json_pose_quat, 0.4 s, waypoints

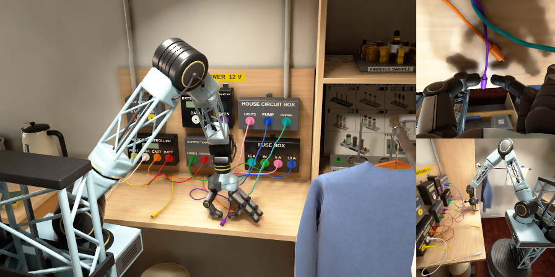R 503 -279 17, -16 -7 -98, 4 -100 7, 19, tips 0 -22 158, 30 125 157, 0 20 160, -30 125 157. Base. Camera -755 -720 836, 87 34 -35, 35 -94 -5
{"arm": {"position": [0.503, -0.279, 0.017], "rotation": [0.035, 0.996, 0.019, -0.082], "gripper": 0.019, "thumb": [0.000, -0.022, 0.158], "index": [0.030, 0.125, 0.157], "middle": [0.000, 0.020, 0.160], "ring": [-0.030, 0.125, 0.157]}, "base": [0.000, 0.000, 0.000]}

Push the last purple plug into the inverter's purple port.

{"arm": {"position": [0.503, -0.279, 0.000], "rotation": [0.036, 0.996, 0.016, -0.077], "index": [0.030, 0.125, 0.156], "middle": [0.000, 0.021, 0.160], "ring": [-0.030, 0.125, 0.156]}}
